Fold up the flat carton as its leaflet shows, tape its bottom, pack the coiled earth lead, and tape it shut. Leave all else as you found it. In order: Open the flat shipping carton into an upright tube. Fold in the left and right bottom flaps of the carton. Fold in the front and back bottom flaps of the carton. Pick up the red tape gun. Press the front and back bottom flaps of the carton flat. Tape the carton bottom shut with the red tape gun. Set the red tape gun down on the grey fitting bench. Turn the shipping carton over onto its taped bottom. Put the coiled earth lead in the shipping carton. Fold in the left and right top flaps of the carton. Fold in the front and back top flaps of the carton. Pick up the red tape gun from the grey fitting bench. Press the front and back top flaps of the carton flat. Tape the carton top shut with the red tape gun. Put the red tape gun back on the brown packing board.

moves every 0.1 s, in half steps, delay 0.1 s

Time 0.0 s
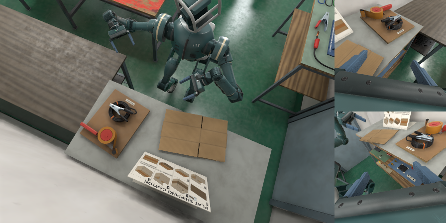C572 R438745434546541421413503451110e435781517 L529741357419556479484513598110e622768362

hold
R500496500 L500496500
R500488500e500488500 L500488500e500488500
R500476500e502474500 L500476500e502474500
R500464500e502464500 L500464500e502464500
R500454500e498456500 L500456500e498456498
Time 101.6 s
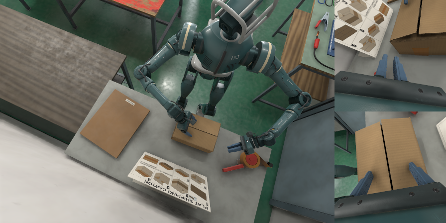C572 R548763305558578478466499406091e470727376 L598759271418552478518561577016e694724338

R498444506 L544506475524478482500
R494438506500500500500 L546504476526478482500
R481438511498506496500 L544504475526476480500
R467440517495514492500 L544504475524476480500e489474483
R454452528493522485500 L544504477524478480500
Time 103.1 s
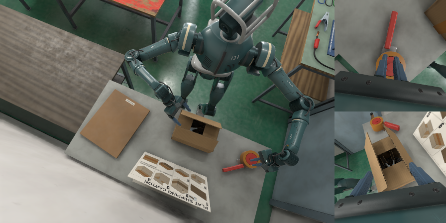C572 R532739314561567458444500417092e457720397 L632761254466594492478500598016e683712325

L500500500
L496504500500500500540
L487518493
L471538488
L455560480
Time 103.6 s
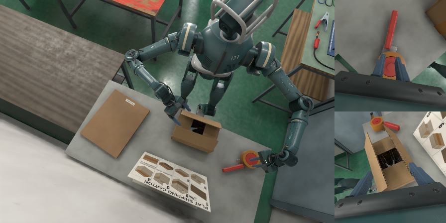C572 R532739314561567458444500417092e457720397 L631762253467594493478500597025e682712324

L446572478
L451570480
L465562487
L477554492
L482546495
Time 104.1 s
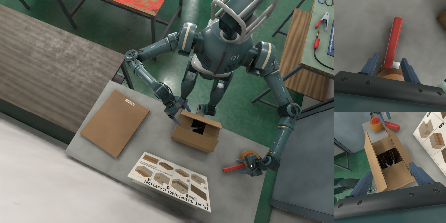C572 R532739314561567458444500417092e457720397 L619780248466594493478499598056e669720319

L486536497
L490526499
L496514500
hold
hold
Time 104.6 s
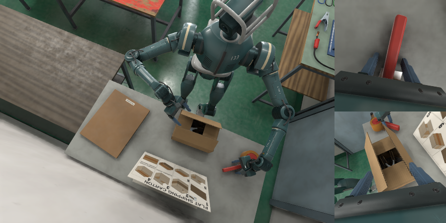C572 R532739314561567459444500417092e457720397 L615789247467594493478499597056e665724318

hold
R500500500500500500516 L500500500500500500460
L500500500500500500460
L500500500500500500460
hold
hold
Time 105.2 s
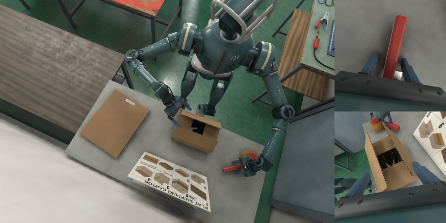C572 R532739314561567459444500417108e457720397 L615789247467594493478500597056e665724318

hold
L500500500500500500460
L500500500500500500462
hold
hold
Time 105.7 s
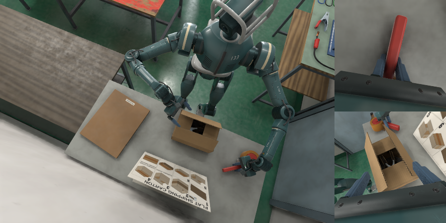C572 R532739314561567459444500417108e457720397 L615789247467594493478500597025e665724318

L500498500
R500502500 L500482500
R498504500 L500458500
L500422500
R498502500 L502392500500500498500
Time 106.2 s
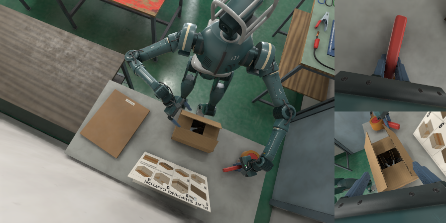C572 R532739314561567459444500417108e457720397 L615785247466594492478500597022e666722318

R498502500 L500376500
R498502500 L498374500
R498502500 L480382500498504504500
L458398503493506511500
L425422506488512521500
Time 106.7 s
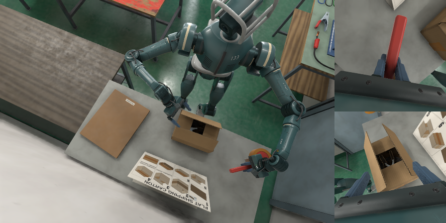C572 R532740314561567459444500417108e457720397 L614754247464593491478501598022e669709318

L397442508484516531500e488498495
L379454512479518536500e488506495
L370450518479520540500
R500500502 L376444526481518543500
L381436533480516545500
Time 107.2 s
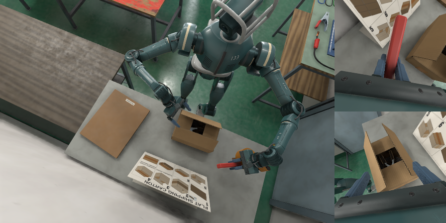C572 R532740314561567459444500417108e457720397 L589739249440578485490511599022e666710317

L388428541482514547500
L394420548484512549500
L403412555486510549500
L413406557488508551500
L425398564492508554500
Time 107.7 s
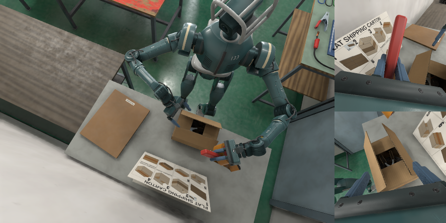C572 R532740314561567459444500417108e457720397 L556718261409538484494526596022e662718316

L439394565494506552500
L450390568498504554500
L462390569502504554500
L478392571504504554500
L490396569508502553500
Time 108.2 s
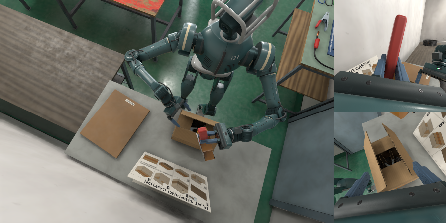C572 R532740314561567459444500417108e457720397 L540689279401487488486525596022e655728317

L503402566512502553500
L513410561516500551500
L520422554524498548500e504480494
L525442542529496542500e513466491
L526472524536490533500e513464491
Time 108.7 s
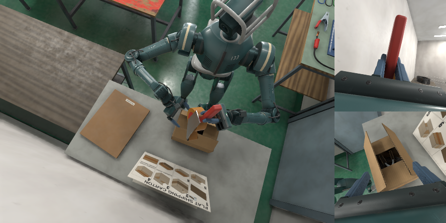C572 R532740314561567459444500417108e457720397 L542664296418445484479503598022e652731317

L523500508542484521500
L516530497546480506500
L510556495547478494500
L504572494541480485500
L500576498538482479500
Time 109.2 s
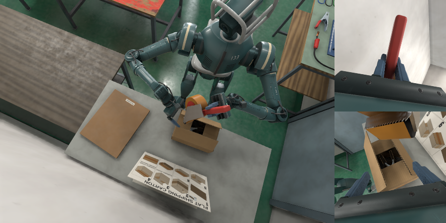C572 R532740314561567459444500417108e457720397 L547668299432446451466463587022e654723315

L500560502528488480500
L500538504519494485500
L500520500
L498504500504498500500
hold
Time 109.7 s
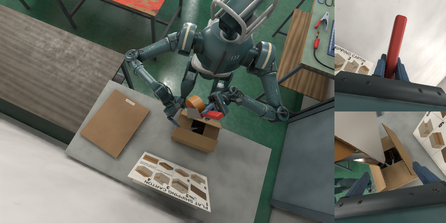C572 R532740314561567458444500417108e457720397 L547682299431470435452452573022e654721315

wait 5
L502498500502500502500
hold
hold
hold
B500499502
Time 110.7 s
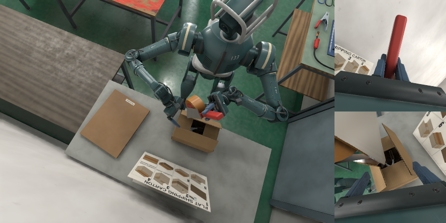C572 R532740314561567459444500417108e457720397 L547682299431470434452451573022e653721315

B500495509
B499489520
L498498502 B499483531
B499478540
B499474548
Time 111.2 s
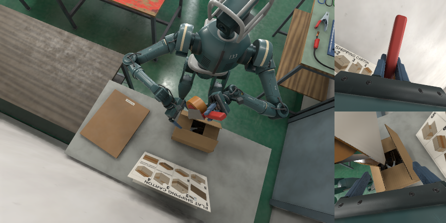C572 R534740312564567463450500413108e455720392 L550682299436470429447451569022e655721320

B499471555
B499468560
B499465564
B500464566
B500464566
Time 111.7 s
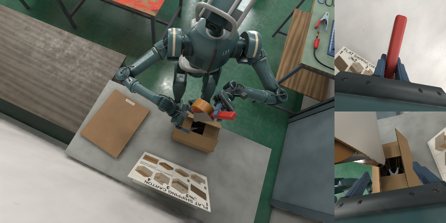C572 R542740307571567478470500404108e447720368 L561682298453470417433451556022e658721340

B499465565
B499467562
B499469557
B499473551
B499477543
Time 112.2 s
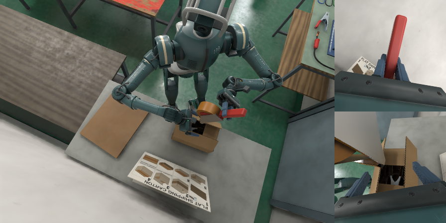C572 R551740303574567495493500400108e445720341 L572682299474470408422451538022e656721363

B500482534
B500487525
B500492514
hold
hold
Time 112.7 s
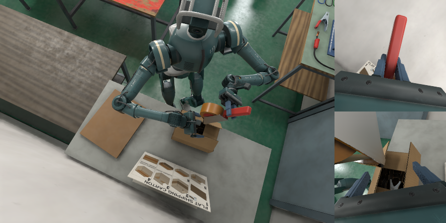C572 R555740302574567502503500400108e446720327 L576682300483470406418451531022e654721374

hold
hold
hold
R502520502500496498500 L487504531498500498500
R504540502500494496500 L471510564498498494500
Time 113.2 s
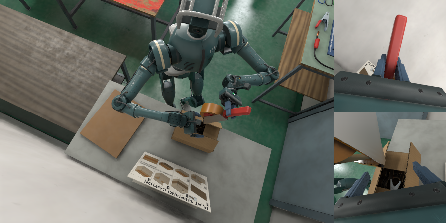C572 R556740302574567502503500400108e446720327 L576682300483470406418452531022e654721374

R504546504500492494500 L446516574498498494500
R502546504500490494500 L423520566496500494500
R500546502500482494500 L408524553496500494500
R500544502503472492500 L403528536
R500542502503464490500 L404536516
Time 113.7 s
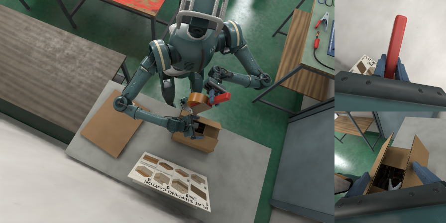C572 R556752303577563512516500401108e446726329 L558688317481469407414459531022e643724366

R500540502503462490500 L410542501e415518461
R504538500505462492500 L416544493500502500500e422516474
R508536499505462492500 L418546492
R510536497505462492500 L428560476
R510534499505464492500 L441574459
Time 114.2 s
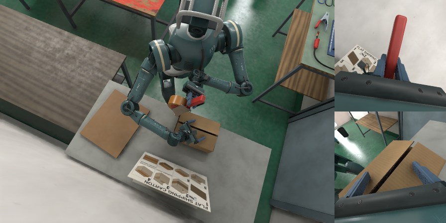C572 R557760303575554537545500411108e455734326 L536699317481468407414459531022e619731356

R506534500504474496500 L461586455
R502532502502486500500 L481588462
R498526502 L502576472e509522511
R498520502 L520556479
L528532482502500498500
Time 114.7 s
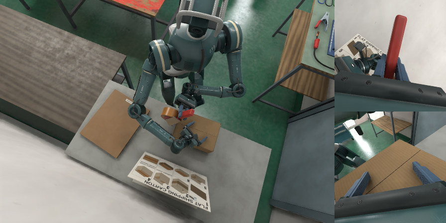C572 R558764303570548553561499421108e464738324 L527720308481468407414459532022e612739358

R498520502498498504500 L525512486500500498500
L519498489
L517496491
R500518500 L515496491
L511498493
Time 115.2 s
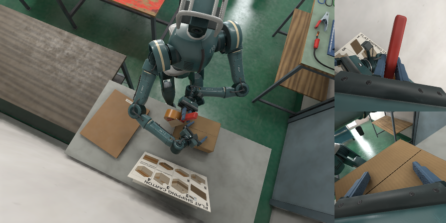C572 R558764303569548554562500421108e464738323 L531724306480469407416457533022e617740360

hold
hold
L490496499493496483500
L473492506490496475500
L467492509490496471500
L469494508490498475500
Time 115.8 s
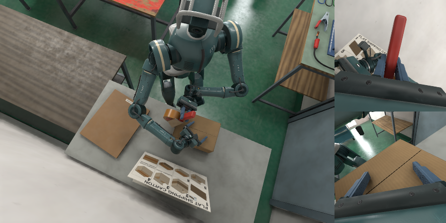C572 R558764303569548554562500421108e464738323 L528723307478468408412465533022e615739359

L482496503493498483500
hold
hold
hold
L513488493500500500500
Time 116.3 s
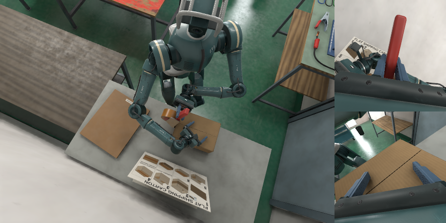C572 R558764303569548554562500421108e464738323 L524722308476467409409475534022e612737357

L523476488502500506500
L529468486503500510500
L531464484505500510500e524480498
L531462486505500510500
L529464486503498510500
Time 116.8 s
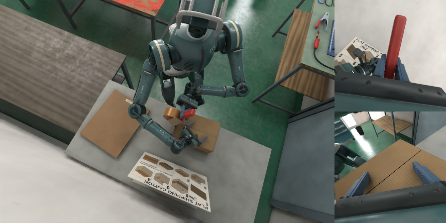C572 R558764303569548554562500421108e464738323 L529715306478469408413464533022e616735357

L527470486502498506500
L525476488
L527488490
R498516498 L531500488
R497506492 L529508486500500504500
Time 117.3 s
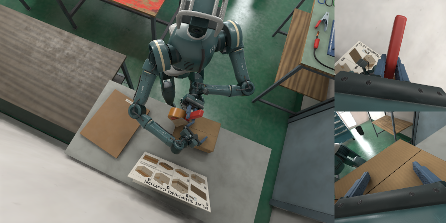C572 R558764303569548554562500421108e464738323 L536710304480469407414461532022e622732358

R491494481 L525510488
R476488454498502504500 L519510491502500504500
R464484427 L512510495
R458496418 L517510491502500500500
R464510427 L529512486504498502500
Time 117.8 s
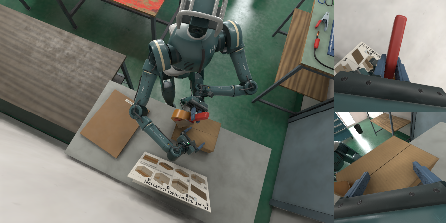C572 R552762291569550553561500421108e467735321 L542711301481468407416457532022e627733360

R476520452 L554514480504498506500
R492522479 L570516473505500510500e558496529
R498516496 L570518473505500508500
L562516475504500506500
L556516476504500506500
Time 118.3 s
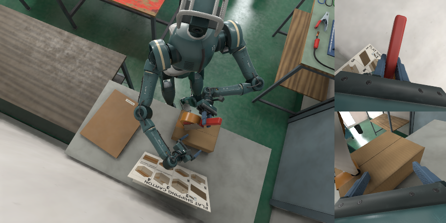C572 R548765283569549554561501421108e473733318 L557713296484470406421447530022e637733366

L556516476504498504500
L558516477504498504500
L560518475504500504500
L560518475504500504500
L560518475504498504500e534492527
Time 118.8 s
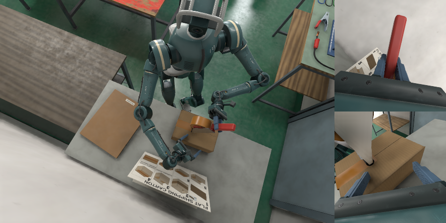C572 R548765283569549554561502421108e473733318 L573715290487472405426439528022e647733373

L560518475504498504500
L560518473504500504500
L560518475504500506500
L562518475504498506500
L560520475504498506500
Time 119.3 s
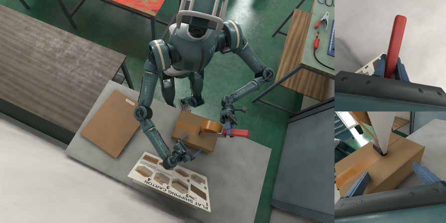C572 R548765283568549554561502421108e473733318 L587718285489474404432432526022e655732380

L560518475504500504500
L560518477504500504500e518494522
L564520475504500506500e516494521
L577526468505500510500e516498523
L591528463505498512500
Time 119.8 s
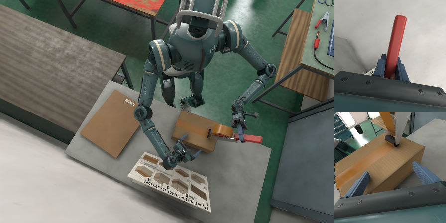C572 R548765283568549554561502421108e473733318 L604721279491477403440424523022e660732387

L589526465505498510500
L572524472505500508500
L546528482504500504500
L521526492500498506500
R500514500 L498526500
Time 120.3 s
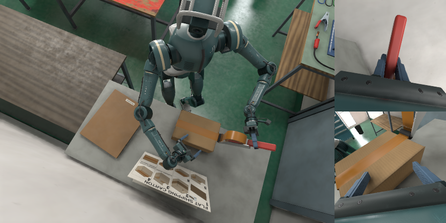C572 R548765283568549554561502421108e473733318 L624729271493481402448417519022e662734391

L488528503
L488530503502500502500
L486528503502502502500
L477506506498502496500
L465482509493502485500
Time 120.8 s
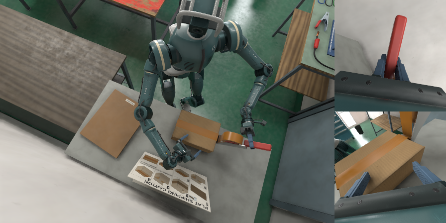C572 R548765283568549554561502421108e474733318 L623737272494481402447418519022e660739392

L455466514492500477500e503482490
L449460516490500475500e505478488
L449462516490502475500
L453468514490502477500
L469482510495502488500
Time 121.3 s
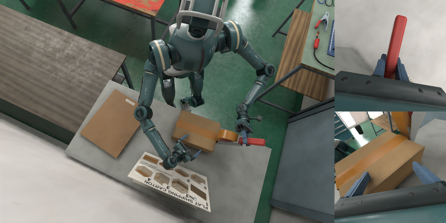C572 R548765283568549554561502421108e474733318 L612729275488474404428436526022e660735390

hold
hold
hold
L511494493503500508500
R500512500 L527484488503500510500
R500500500 L544456481503500510500
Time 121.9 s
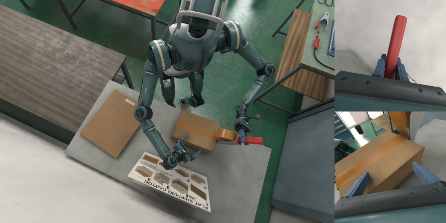C572 R548765283568549554561502421108e473733318 L610727276486472405424442529022e660735389

R500484500 L548436478504500506500
R500456502494504502500 L536422479504504498500
R496438506496510504500 L516424481503510486500
R489438511497516508500 L500442478504516472500
R485446515497524512500 L490468475505520460500
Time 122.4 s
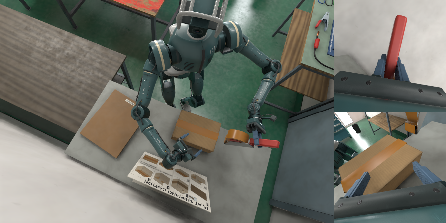C572 R548759283569551552560501420108e469730319 L619713272484475405425440529022e664724389

R483450517497528514500 L490486477508522452500
R480454519499530516500 L495496482510520453500
R480456519499532516500 L507506487512518451500
R480458519497532516500e448462522 L517514489516518451500e495482486
R480458519497530516500 L527518494520516451500
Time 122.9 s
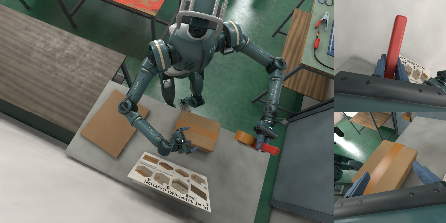C572 R543744287572561533538505408108e452723324 L617707266459493409413472541022e664716386

R478458518499530516500 L534522501522514454500
R476458518499532516500 L543522509524514454500
R476456518499532516500 L553524516528514454500
R478456518497532516500 L560524527532514456500
R478456518497530518500 L565522535534512457500
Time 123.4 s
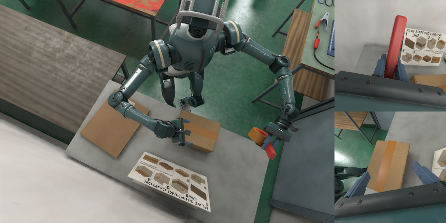C572 R537731292567574508505507400108e442714329 L628713267452536420416505553022e663707384

R476456518499530518500 L573520544537510459500
R476458520499530516500 L574518552541508463500
R476460518499530516500 L573518562545506467500
R479462516499528514500 L575518570548502472500
R485472513499520510500 L574522574548496478500
